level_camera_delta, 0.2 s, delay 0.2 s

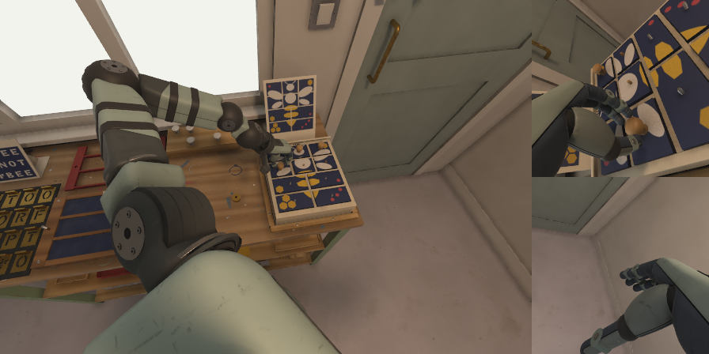R 519 357 -71, 0 100 0, 73 0 69, 81, tips 13 -10 103, 18 89 104, 3 90 105, -11 90 102. L 47 608 426, 0 100 0, -88 0 -48, 21, tips 12 -22 104, 20 -55 105, 5 -56 105, -9 -37 46. Base. Head 47 58. Camera 716, 0 85 52, 100 0 0

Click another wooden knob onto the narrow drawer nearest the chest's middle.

R500500500500500500500 L449479553500483501510t501504500i499494500m500495500r500502507 B500500500 E500500
